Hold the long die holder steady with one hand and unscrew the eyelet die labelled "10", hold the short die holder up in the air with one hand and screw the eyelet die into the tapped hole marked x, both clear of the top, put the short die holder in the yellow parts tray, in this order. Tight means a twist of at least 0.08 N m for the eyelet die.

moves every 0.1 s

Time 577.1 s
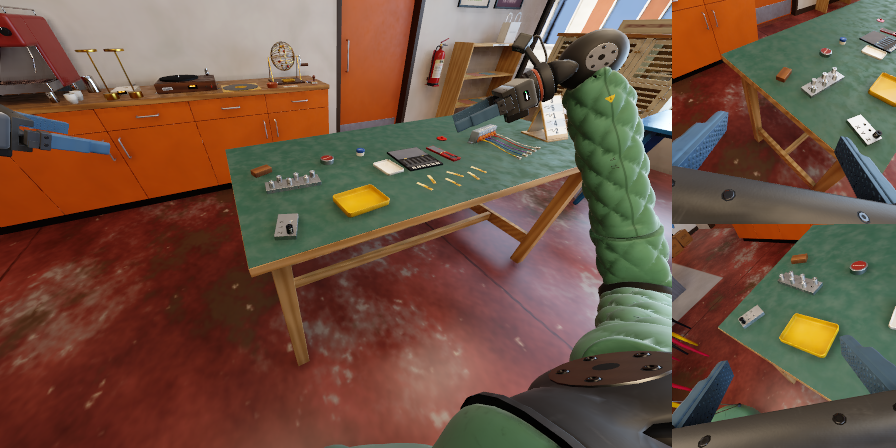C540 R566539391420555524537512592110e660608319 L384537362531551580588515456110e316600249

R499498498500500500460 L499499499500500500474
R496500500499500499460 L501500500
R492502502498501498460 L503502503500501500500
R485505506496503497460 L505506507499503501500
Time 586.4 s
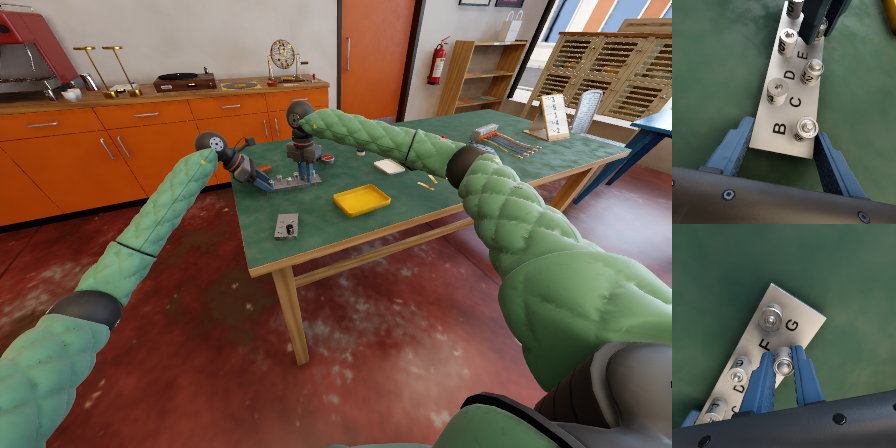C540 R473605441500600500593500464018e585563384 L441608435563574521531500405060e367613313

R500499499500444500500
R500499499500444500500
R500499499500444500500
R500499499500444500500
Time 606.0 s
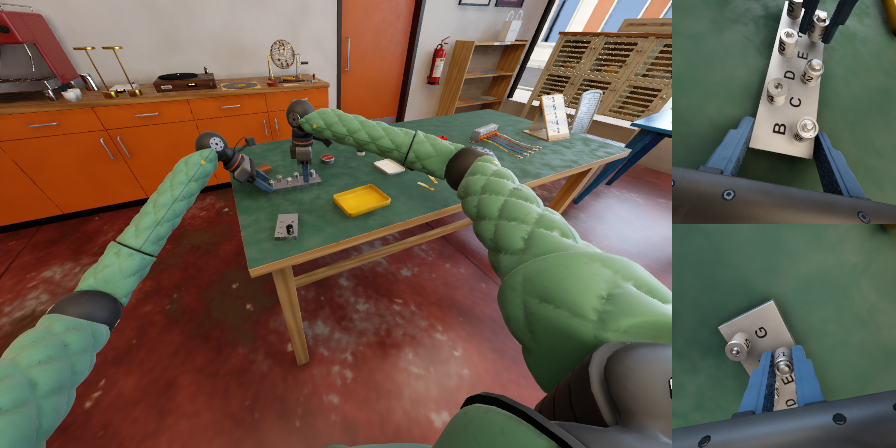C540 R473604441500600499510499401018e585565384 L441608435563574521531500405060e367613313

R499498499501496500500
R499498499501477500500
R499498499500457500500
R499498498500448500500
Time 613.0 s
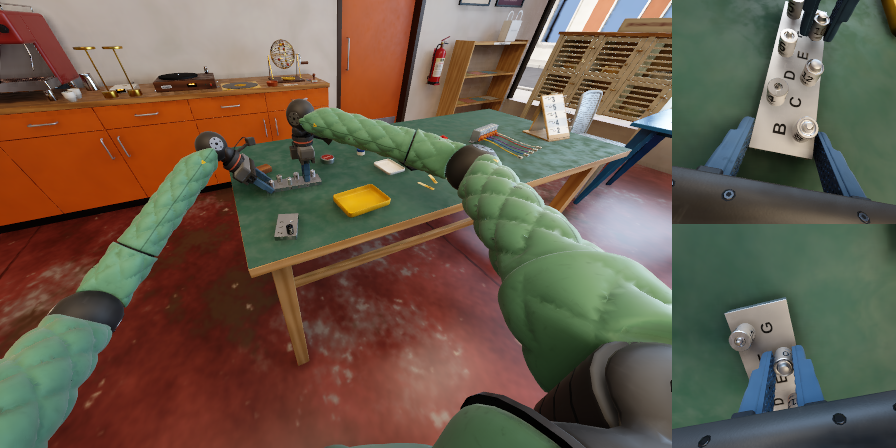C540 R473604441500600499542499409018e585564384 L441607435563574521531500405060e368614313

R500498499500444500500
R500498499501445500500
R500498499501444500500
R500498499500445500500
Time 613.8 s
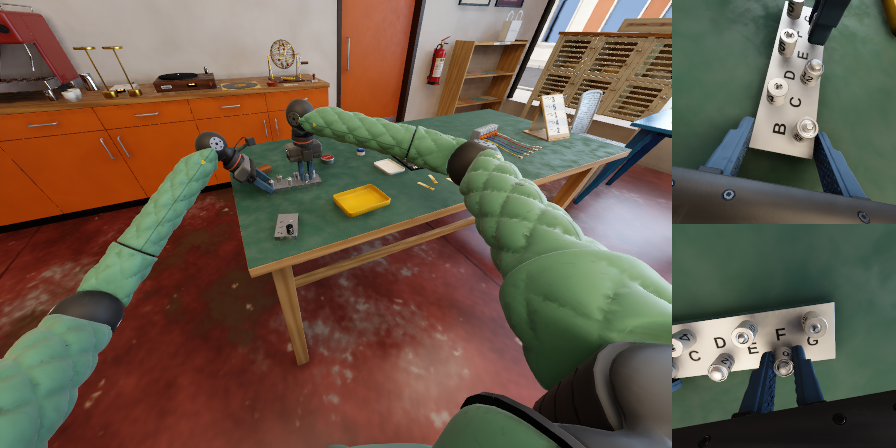C540 R473604441500600500587500549018e585561384 L441607435563574521531500405060e368614313

R500498499500444500500
R500498498500444500500
R500498498500445500500
R500498498500444500500
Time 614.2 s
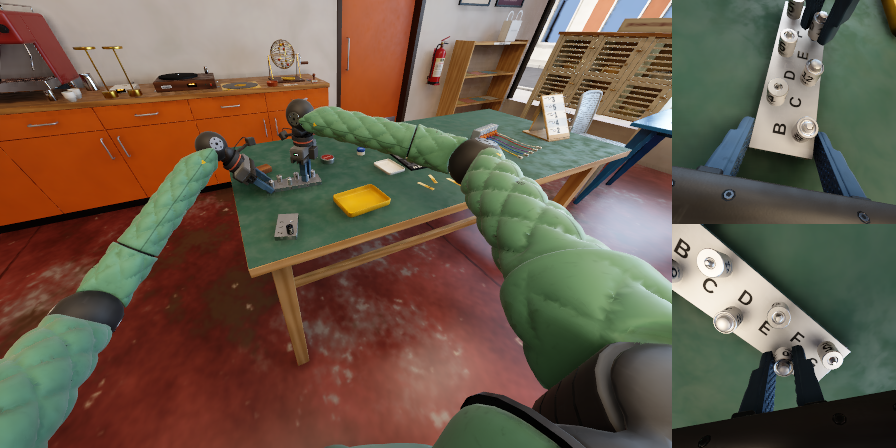C540 R473604441500600500524500597018e586560384 L442607435563574521531500405060e368614313

R500498498499445500500
R499498498499444500500e492497502
R499498498500445500500
R500498498500445500500
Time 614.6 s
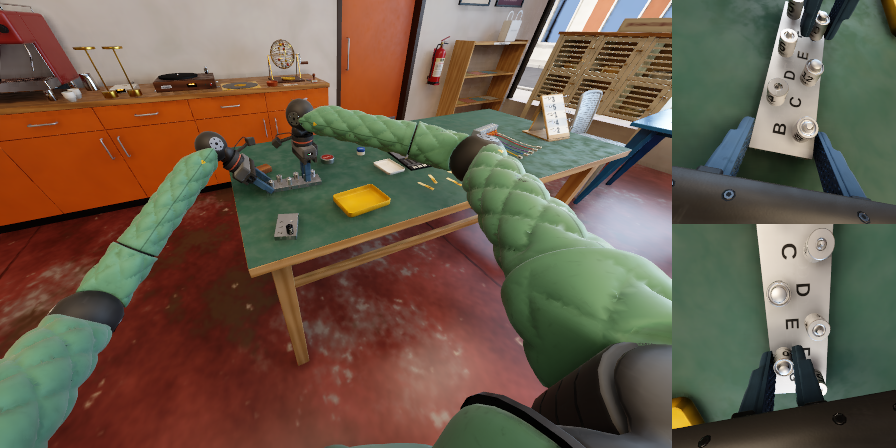C540 R473604441500600500445500583018e586558384 L441607435563574521531500405060e368614313

R500498499499444500500
R500498499499444500500
R500498498500444500500
R500498498500445500500
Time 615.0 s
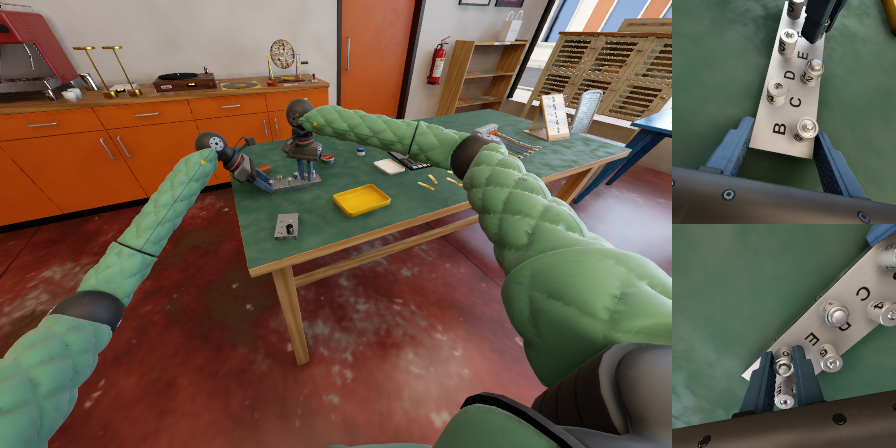C540 R473604441500600500401500515018e586557384 L442607435564574521531500405060e368614313

R500497498500444500500
R500496498500445500500
R500496499500445500500
R500495499500457500500
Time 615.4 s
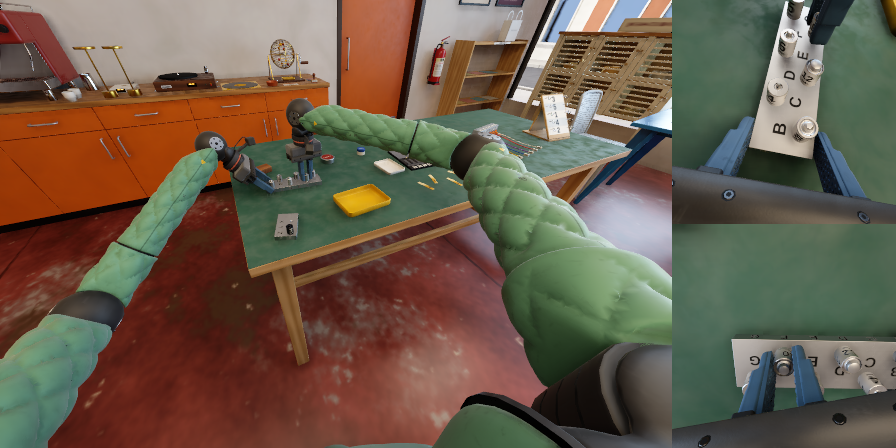C540 R473604441500600500421500439018e586557384 L442607435564574521531500405060e368614313

R500495499500478500500
hold
hold
R499497498500501500510
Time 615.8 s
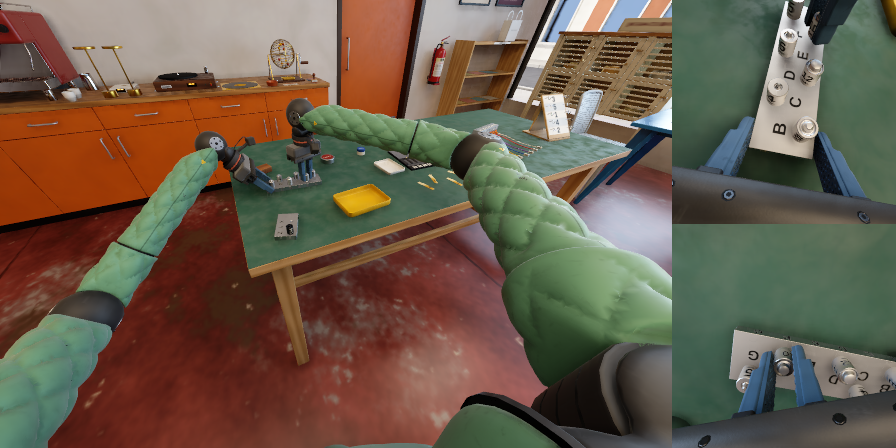C540 R473604441500600500427500431018e586557384 L442607435564574521531500405060e368614313

R499498498500505500508
R499498498500523500500
R500499499500543500500
R500500499500553500500
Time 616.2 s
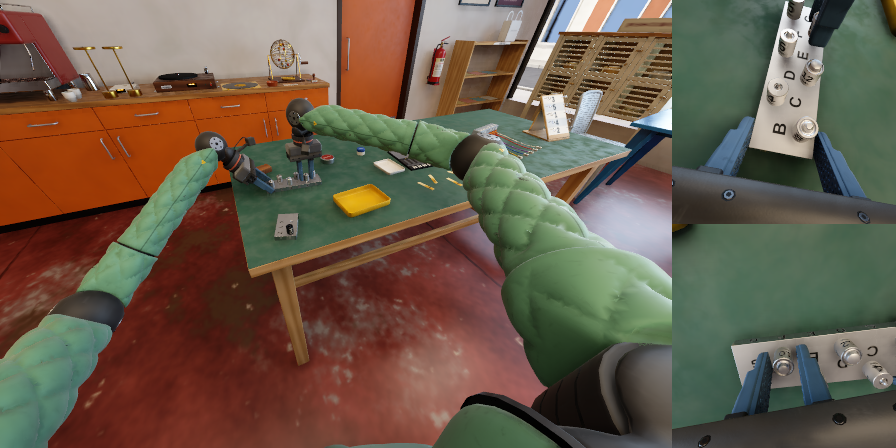C540 R473603441500600500405500469026e586557384 L442607435563574521531500405060e368614313

R500499499500554500500e491504502
R499499499500554500500
R499498499500555500500
R500499498500556500500
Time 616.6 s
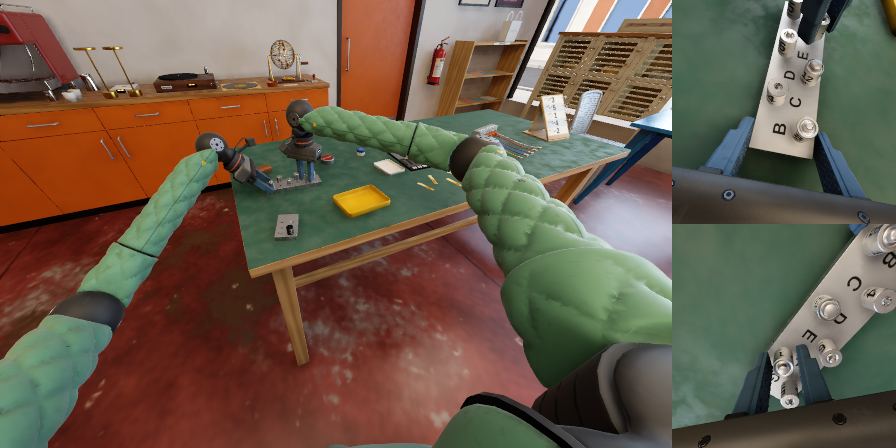C540 R472604441500600500412500547026e586558384 L442608435563574521531500405060e368614313

R500498498500556500500
R500499499500556500500
R499498499500554500500e491504502
R499498499500555500500
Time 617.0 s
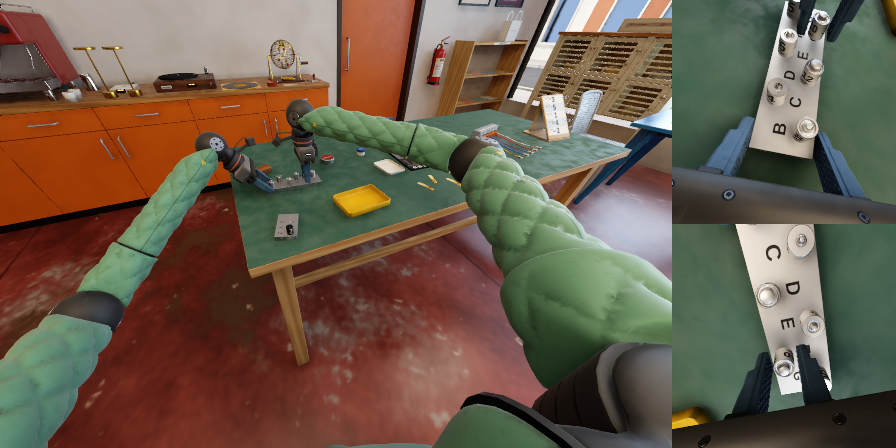C540 R472604441500600500476500597026e585559384 L441607435563574521531500405060e368614313

R500498499500555500500
R500499499500555500500
R500498499501555500500
R499498498501555499500
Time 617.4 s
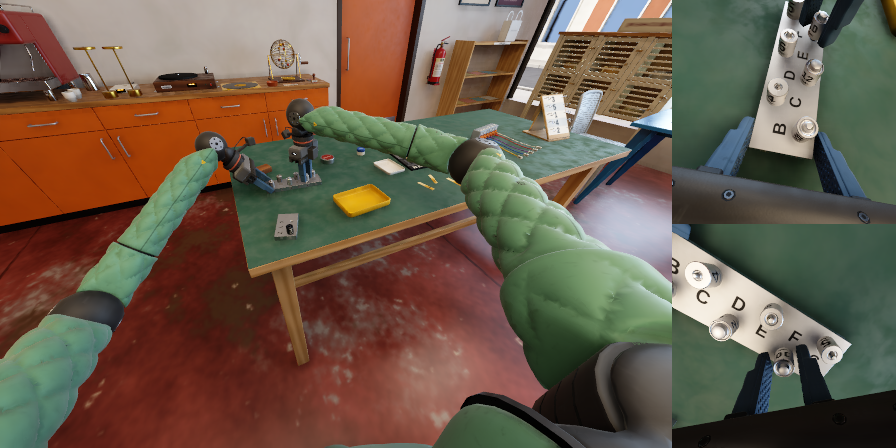C540 R473604441500600500554500584026e585560384 L441607435564574521531500405060e368614313

R499498498500556500500
R499498499500556500500e493504501
R500498499500556500500
R500498498500555500500
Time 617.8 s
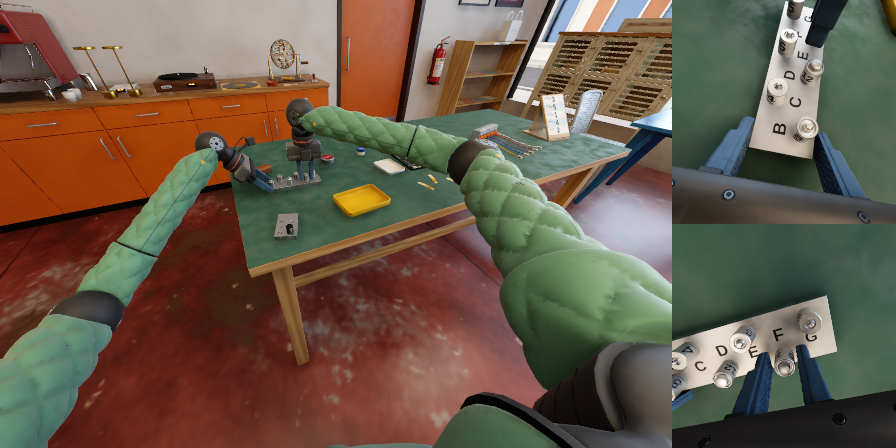C540 R472603441500600500599500516026e585561384 L442607435564574521531500405060e368614313

R500499498500554500500
R500499499500555499500
R499498499500556499500
R499498499500555500500
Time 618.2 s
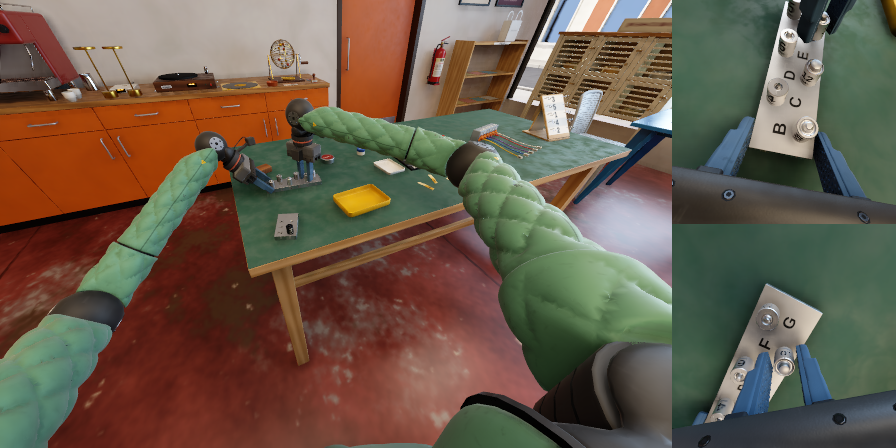C540 R472604441500600500579499439026e585562384 L442607435564574521531500405060e368614313

R500498499500556500500
R500498499500555500500
R500498499501551500500e493505501
R500499499500533500500
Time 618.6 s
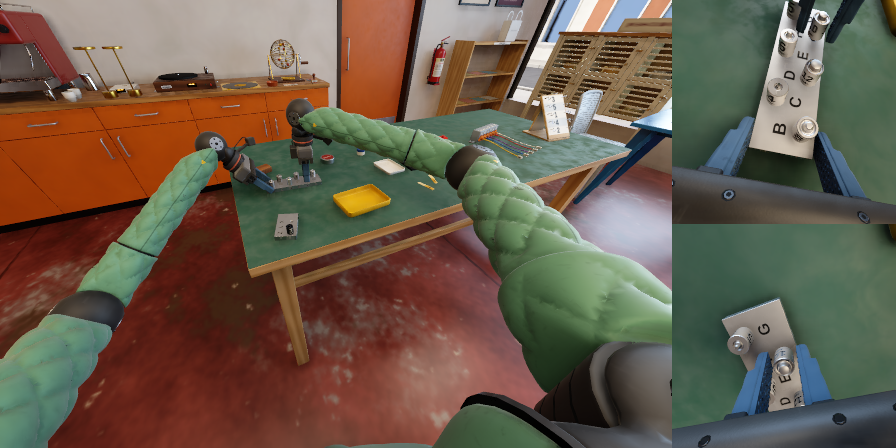C540 R473604441500600500514500401026e585564384 L442608435564574521531500405060e368614313

R500498498500511500500
hold
hold
R499499499500500500474
hold
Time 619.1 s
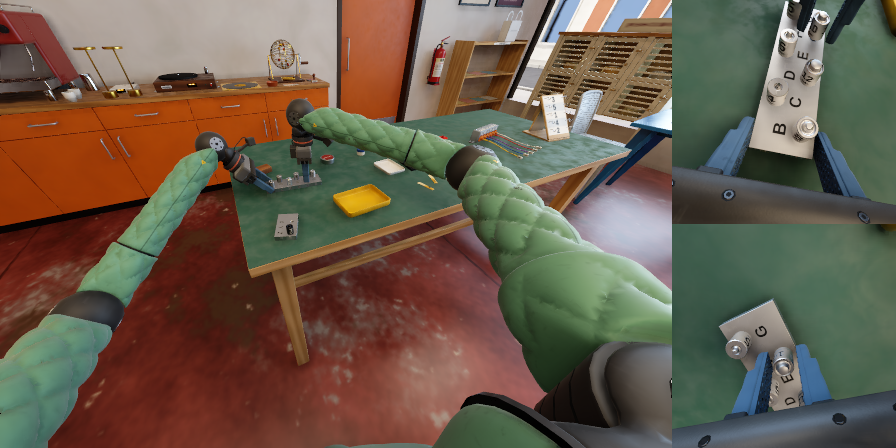C540 R473604441500600500510500401026e585564384 L441608435563574521531500405060e368614313

hold
R500498499
R500498499500496500500
R500498499500477500500
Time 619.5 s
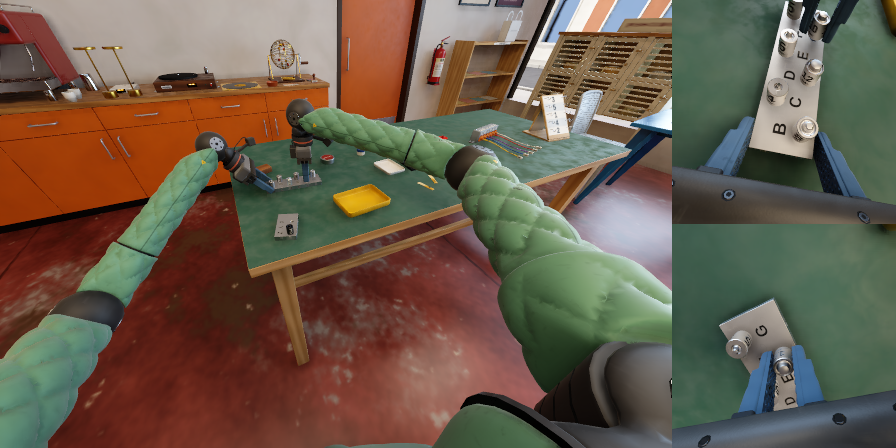C540 R472604441500600500513500401018e585564384 L442608435563574521531500405060e368614313

R500498499500457500500
R500498499500448500500
R500498499500445500500
R500498499500445500500
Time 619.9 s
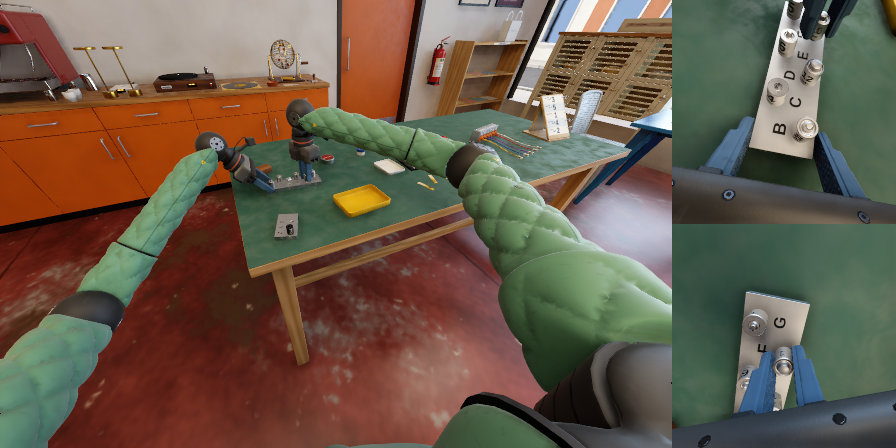C540 R473604441500600500575500434018e585563384 L442608435563574521531500405060e368614313

R500498499500445500500
R500498499500444500500
R500498499500444500500
R499498499500445500500
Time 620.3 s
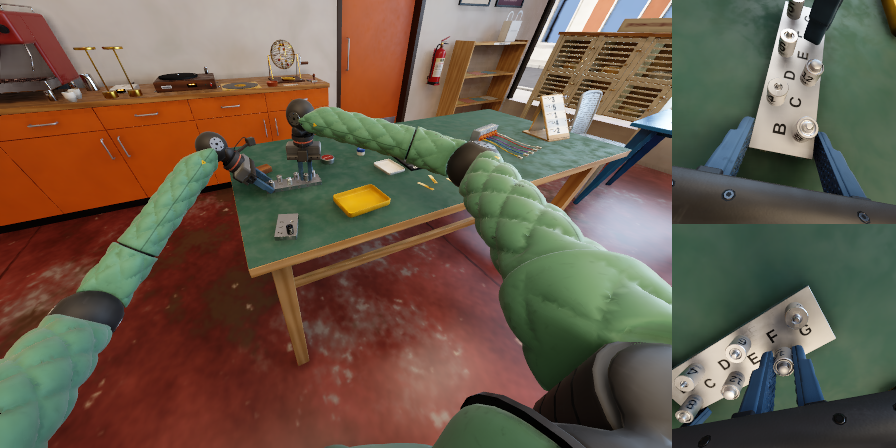C540 R473604441500600500599500510018e585562384 L442608435563574521531500405060e368614313

R499498499500445500500
R499498499500445500500e494498501
R499498499500444500500
R499498499500444500500
